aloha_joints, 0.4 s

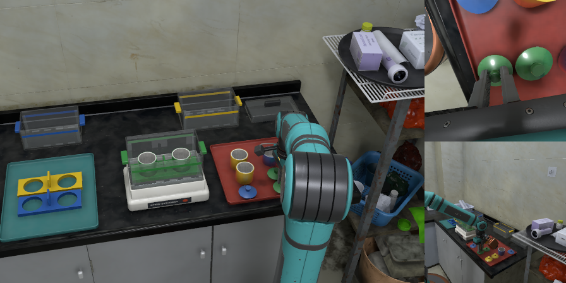R joints -5 -7 129 0 58 70, 520 42 761, 0 0 -100, 91 42 0, 17. Base. Camera -653 77 1893, 75 12 -65, 18 -98 2
[-0.089, -0.127, 2.251, 0.003, 1.019, 1.227, 0.16, 0.000, 0.000, 0.000]

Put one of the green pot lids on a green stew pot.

[-0.099, -0.144, 2.228, 0.003, 1.058, 1.236, 0.00, 0.000, 0.000, 0.000]
